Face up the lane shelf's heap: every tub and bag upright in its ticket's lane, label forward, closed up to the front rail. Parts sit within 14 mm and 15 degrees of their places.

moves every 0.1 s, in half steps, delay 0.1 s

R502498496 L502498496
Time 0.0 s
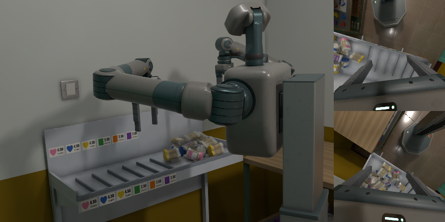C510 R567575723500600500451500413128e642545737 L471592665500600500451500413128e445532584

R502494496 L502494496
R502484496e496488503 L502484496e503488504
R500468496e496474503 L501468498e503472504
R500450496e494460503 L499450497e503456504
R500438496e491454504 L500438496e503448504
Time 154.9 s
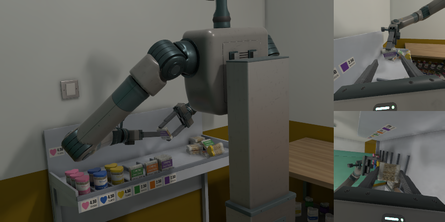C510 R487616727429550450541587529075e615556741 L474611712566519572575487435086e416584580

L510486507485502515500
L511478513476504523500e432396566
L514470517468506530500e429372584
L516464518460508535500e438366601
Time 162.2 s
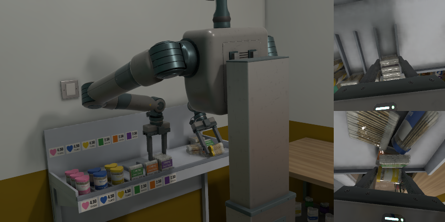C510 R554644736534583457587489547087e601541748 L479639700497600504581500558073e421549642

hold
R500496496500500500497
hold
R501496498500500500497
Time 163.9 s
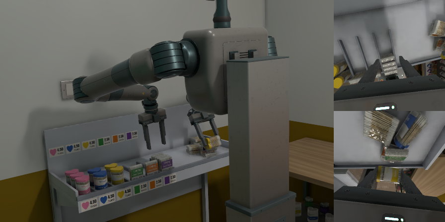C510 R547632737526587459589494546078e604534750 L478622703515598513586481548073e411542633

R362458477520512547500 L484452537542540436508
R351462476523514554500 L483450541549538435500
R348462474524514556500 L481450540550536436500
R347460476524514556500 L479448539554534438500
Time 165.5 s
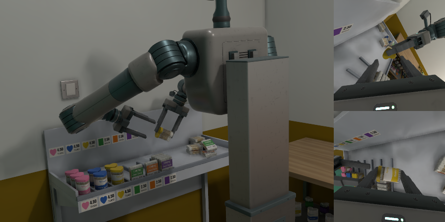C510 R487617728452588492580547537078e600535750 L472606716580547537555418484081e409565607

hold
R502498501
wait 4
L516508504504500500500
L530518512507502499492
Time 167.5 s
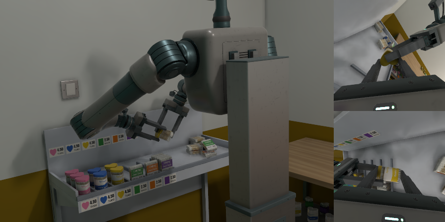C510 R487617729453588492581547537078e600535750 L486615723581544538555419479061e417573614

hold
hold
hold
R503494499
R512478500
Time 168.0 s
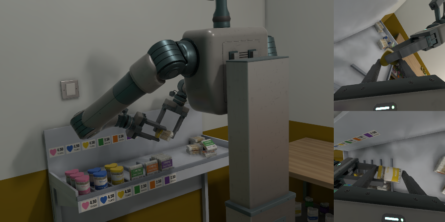C510 R487617728453588492581547536094e600535750 L486615723581545538555419479061e417573614

R524458502
R548438508503498499500e545456504
R573434512506498497500 L500498496502500501500
R599456522515496490500 L490498490507506508500
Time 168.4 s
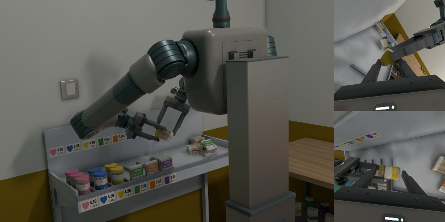C510 R491610729453588493581546537094e606529750 L486615723581544538555419479061e417573614

R620490526520496484497 L478498481515514519500
R636524535528494479500e577482487 L459498471525526534500
R643546539529494475497e572490485 L443500462534536546500
R648556542531492472500e573494483 L432500458543542555500
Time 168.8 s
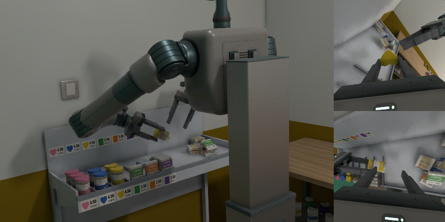C510 R510609734460592502583535544088e620526749 L482615720578551536561428467061e413569613

R650556543532492470497e568502480 L426502453545548559500
R648556542531492469500e566506479 L424500452544552558500
R645552540530494471500e563508477 L423500449542556557500
R625546534525494475500e547506480 L423500449538560555500
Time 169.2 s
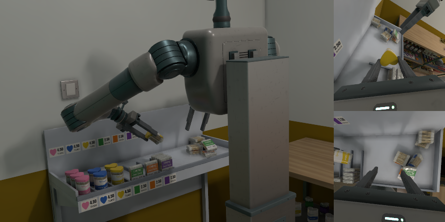C510 R534618742475595517585514552085e631526745 L471615713568566531566461436061e407562609

R599536527520496479500 L420500450536562556500
R559520516 L420500450532564554500
R530510507 L419498452530566553500
L420498450527568551500
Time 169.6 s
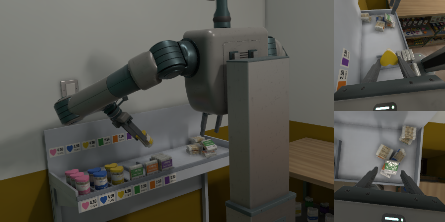C510 R549624746484595526584499554085e637527743 L458616706555580524547494412061e403554606

L420496450523572549500
L421496448520574547500e481452494
L420496450515576547500
L420496450514578546500
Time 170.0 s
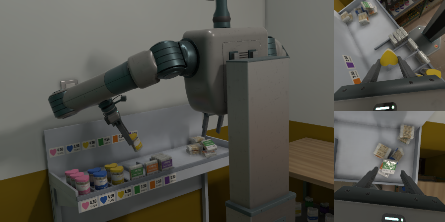C510 R550624747484595527584499554085e637527743 L445616698539590517508515401061e399547603

L420496450510578544500
L419496449505580541500
L420494450501580539500
L420494450498582538500
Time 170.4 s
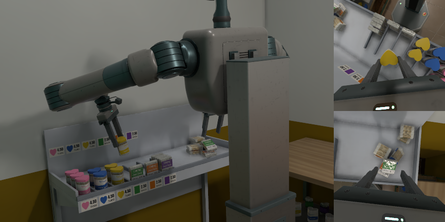C510 R550624747485595527584499554085e637527743 L433615690522597509461517409060e397541602

L424494452497578535500
L434494457495568529500
L448494465496554525500
L469494478496534516500
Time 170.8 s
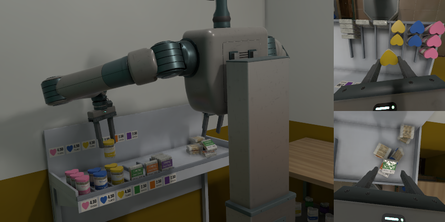C510 R549624747484595527584499554085e637527743 L421615683505600501426505433060e395536600

L483496489
hold
hold
hold
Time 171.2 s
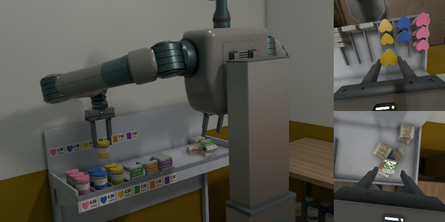C510 R549624747484595527584499554085e637527743 L418614681500600500419500442060e395535600

hold
R500514496 L500518496496496498500
R500532496 L500542496492492493500
R499556502 L501574494490490493500
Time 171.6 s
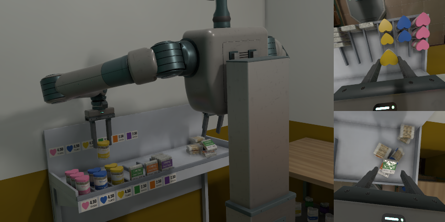C510 R549626746485595527584499554085e637528743 L417617681501600498420499440060e396537601

R495572509 L503594495492492493500
R493574512 L503598495
R491566513e469532506 L504590493
R494550511e474520506 L505568491
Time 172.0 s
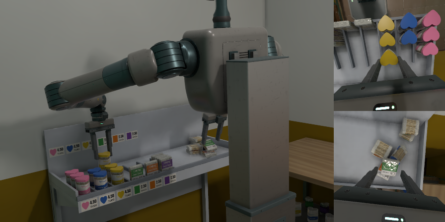C510 R548638748485595526584499554085e633534743 L418632681504600494422500438060e398544603

R494534506500500500497 L506548489
R498518504 L507530488
R500508500500500500497 L506518489
hold
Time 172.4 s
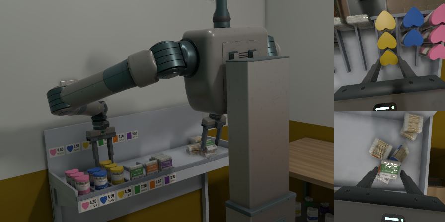C510 R548642749485595526584499554079e631535744 L419639679504600494422500438061e399548603

R501500498502500501497 L503502495500500500506
hold
R499498497500500500497
R499496497500500500500
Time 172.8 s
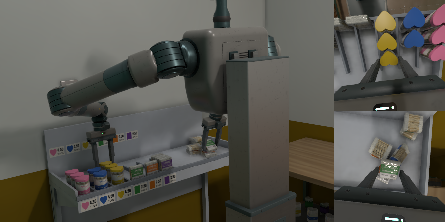C510 R548643749484595527584499554073e631535743 L419639679504600494422500438067e399548602

R499496497500500500497
hold
R501498498500500500497
hold
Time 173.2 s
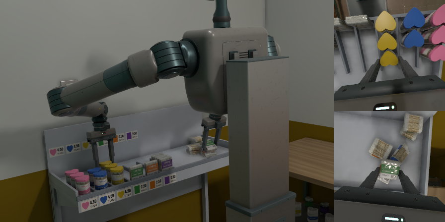C510 R548642749484595527584499554067e631535744 L419639679504600494422500438067e399548603

R501498498500500500497
R501498498
R501498498500500500497
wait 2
R501494498500500500497 L501490498
R501490498 L501476498
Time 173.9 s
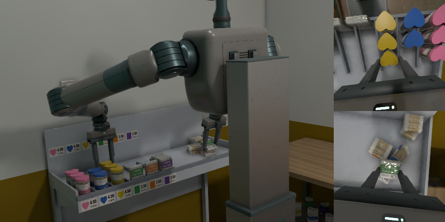C510 R548642749485595526584499554066e631535743 L419639679504600494422500438067e399548603

R502478496 L501454498
R501466494 L503436499
R499448490502498501500 L518422510501494494500
R489436487502492501500 L535416524502484488500
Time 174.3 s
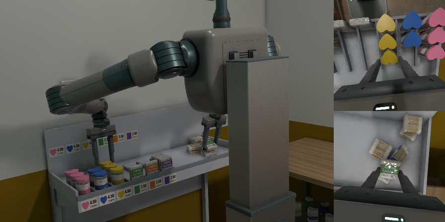C510 R548639749484595526584499554065e632533743 L419632679504600494422500438067e398544602

R462434477504478502500e484472512 L564424546504470475500e504482527
R431440472506462501500e460474519 L589434567506460464500e509496537
R400454462508444502500e431482526 L607444583505452457500
R378462456510434503500e414488528 L613450589503448452500
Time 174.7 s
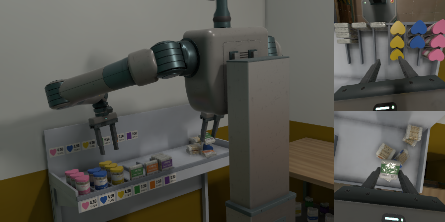C510 R541629746480594526576498565065e629529745 L429620687518598499434511426067e399542606

R366466452513428505500e401488528 L617450591502446451500
R361468450515426506500e397488526 L617448591500448450520
R361468450519424508500e393488521 L620446590496448448500
R362468448520426509500e392482519 L618446589493452446500
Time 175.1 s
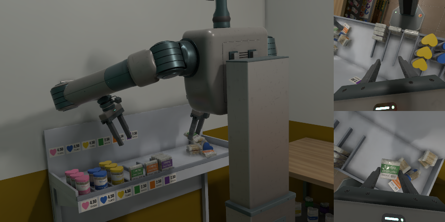C510 R520624739469592523546494589065e613527750 L447613702542590508463525411067e403546614

R363468451523426508500 L616446588491454445500
R369468452523430508500 L612446588488456446500
R386472459521440507500 L596454575489462453500
R410478465517454507500e430488503 L576462557491472463500
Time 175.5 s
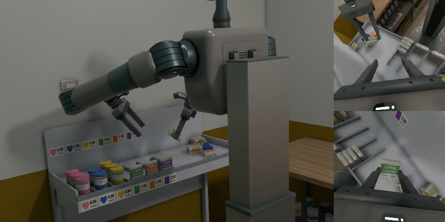C510 R498620731457588518508483598065e596525752 L466605716564575517495526404087e409552622

R446486478511472506500e456490501 L547476535495482477500
R473490487
hold
hold
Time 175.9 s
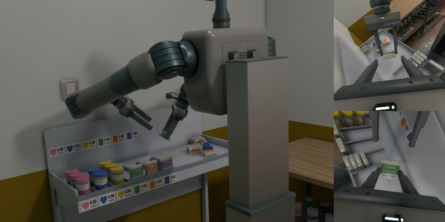C510 R489617728452586516492477597065e591523752 L473601723571567521508523403087e411555624

hold
L512514500502500496500
L523528503503500495492
L536544508504500493500
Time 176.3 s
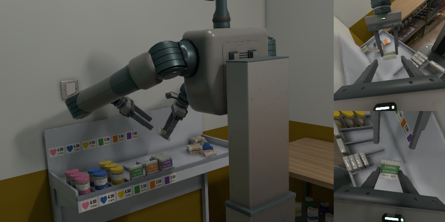C510 R489617728452586516492477597065e591523752 L474602723572566522509523403087e412557624

L544548510503500495500
L546544511502500496500
L544540510
L538530509
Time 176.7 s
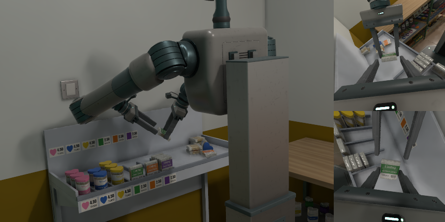C510 R489617728452586516492477597065e591523752 L481609725574563523509524403079e416562626

L531524506
L521514503
L511506501500500500485
hold
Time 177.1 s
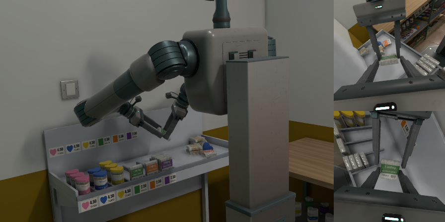C510 R489617728452586516492477597065e591523752 L485613726574563523509524403079e418564628

hold
R501498498
R501498498500500500516
hold
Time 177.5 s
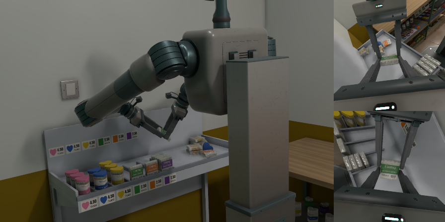C510 R489617728452586516492477597077e591523752 L485613727574563523509524403066e418564628

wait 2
R502496496
R510482494
R524462490
R541440488498504499500
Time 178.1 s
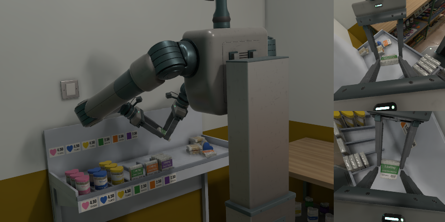C510 R490616728452586516492478597081e592522752 L485613727574563523509524403066e418564628

R559432489495510497500 L499498493502500501500
R574452497485526494500e557462499 L491500479504506509500
R583484506473542490503e558476498 L481502460507512520500
R590520519466558486500 L462502432511522534500
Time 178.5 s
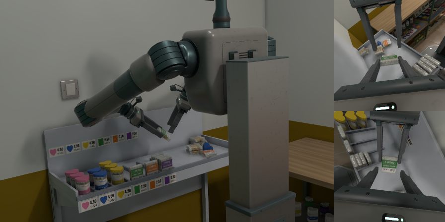C510 R499607727454587516499482598081e601516752 L485614725573565522507525403066e417563626

R592540527463566484500 L448504408515532547500
R595552531464572483500 L435504389518540555500
R595554531465574481500e549520493 L430502382516544559500
R596554529468576480500e541518492 L428502377513548560500
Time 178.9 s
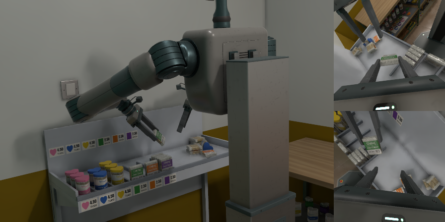C510 R514614732467594512534500594084e611519751 L477615711558580517484532407066e408555618

R597554530471578478500e533516493 L428502377509550559500
R597554530474578477500e532520492 L426500376505554557500
R596554532477580476500e532522492 L425500378501554557500
R595554531481578476500e524522493 L425498378497556555500
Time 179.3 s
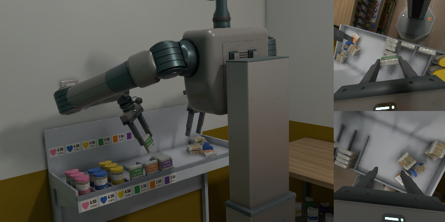C510 R529623737482598507571508570084e618522749 L465615692533594510450526418066e401545610

R593550530484576475500e522520494 L428498381495554554500
R580542525487566477500e514514496 L437496398494548545500
R563532518492552482500 L451496419494538536500
R540520510495532488500 L470496447495524522500
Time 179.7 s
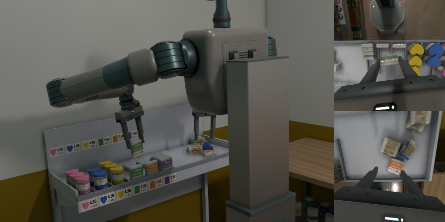C510 R543631742497600502593503535084e621525748 L454615674507600503424507436066e397538605

R520510504498516495500
R506502501
L500500496497500501500
hold
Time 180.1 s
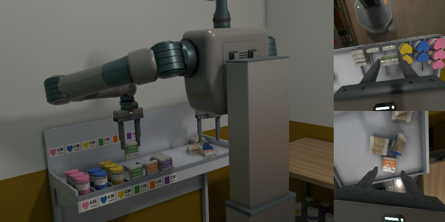C510 R547633743500600500597500525084e622525748 L451615670500600501419501442066e397537605

hold
hold
R500514496502498501500 L500518496502500501500
R502532496501496503500 L499542493
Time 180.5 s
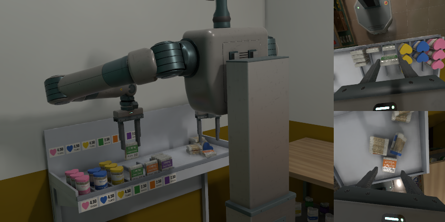C510 R547633743500600501597500525084e622526748 L451615670500600500419500441066e397538605

R502558496501496503500 L500574491e509538496
R501572498501496503500 L500594491502500501500e513546498
R500576500 L504598493
R500568500 L503588495
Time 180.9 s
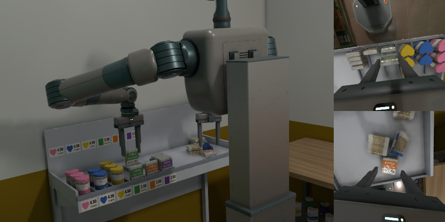C510 R547642743499600501596501527084e620531748 L451626669500600501419500441066e399544604

R498552499 L505568491
R499536497502500501497 L506548489502500501500
R499520497 L507530488
R502508496500500500497 L507516490
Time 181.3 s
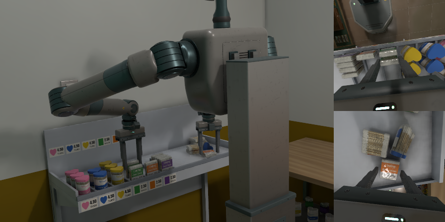C510 R546650743499600501596501528081e618536747 L452638668499600501419500441066e400549603

R501502498500500500500
R501498498500500500497 L503502495500500500506
hold
R501498498500500500497
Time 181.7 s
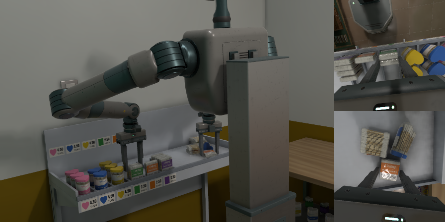C510 R546651743499600501596501528075e618536747 L453639667499600501419500441072e400550603

L501498498
R501498498500500500497
hold
R501498498500500500497
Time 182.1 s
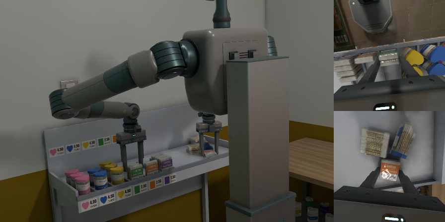C510 R546651743499600501596501528069e618536747 L453639667499600501419500441072e400550603

hold
R499498497502500501497
hold
R499498497500500500497 L501496498
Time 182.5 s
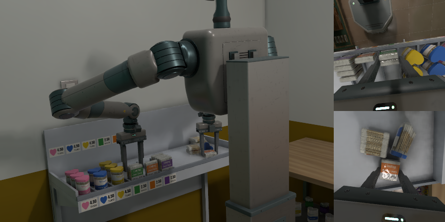C510 R546651743499600501596501528066e618536747 L453639667499600501419500441072e400550603

R501494498500500500500 L499488497
R501488498 L499476497
R501472498 L501454498
R499458497e504472505 L504434502501498498500
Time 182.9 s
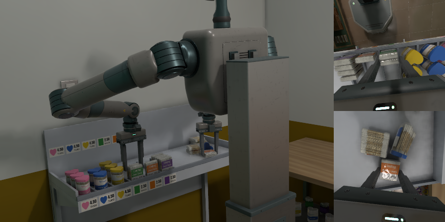C510 R546651743499600501596501528066e619535747 L452637667499600501419500441072e400549603

R491440495501492503500 L509418516502488492500
R480430491501482507500 L515416535502476483500
R453430486500464516500 L526424564503458470500
R429438480500446525500 L536436588502446458500
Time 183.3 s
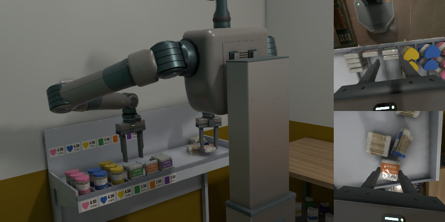C510 R545642743496600501594503533066e621530748 L454625670504600502424505436072e398544604

R410448474502432530500 L543444605502436451500
R399454472505422537500e481486506 L544450612499432447500
R392456469509418539500e476488507 L544450615494432444500
R390458468514418542500e476490507 L544450615489434444514
